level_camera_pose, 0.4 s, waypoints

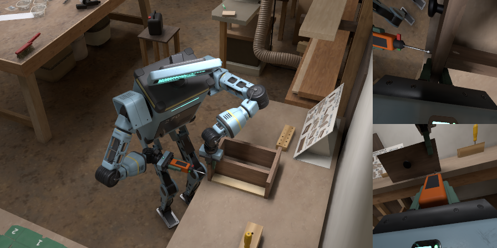R -106 1525 1315, 90 -2 -44, -44 1 -90, 42. L 54 1442 1237, 0 100 0, 91 0 -42, 18. Base. Camera 2312, -3 68 73, 100 5 0
R473881579590498456456501410042 L513860559500600500591500458018 B500500500

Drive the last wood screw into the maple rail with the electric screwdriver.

R474881579590497456456501410032 L512860560501600499591499459000
